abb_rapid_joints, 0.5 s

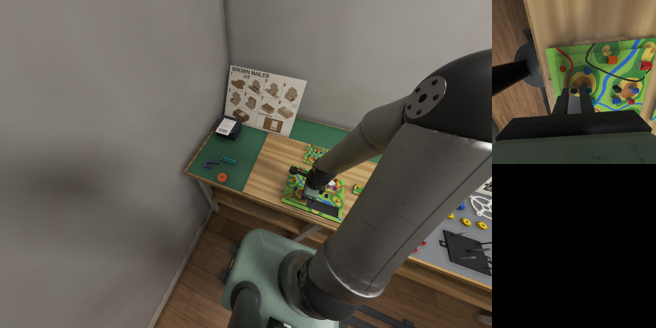R joints -3 22 5 143 -7 16 -75, 345 42 56, 0 0 -100, 100 -1 0, 21. Torso joints 526. Base. Camera -2 176 724, 51 20 -84, 37 -93 0
MoveAbsJ [-3.1,21.5,5.1,142.9,-6.7,16.0,-75.3], vmax, fine, tool0;
g_MoveTo 20.6;
Set_torso [526.1];
Set_base [0.0,0.0,0.0];

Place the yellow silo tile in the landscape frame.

MoveAbsJ [5.3,20.0,4.2,137.7,-3.9,22.4,-85.8], vmax, fine, tool0;
Set_base [0.1,0.1,0.0];
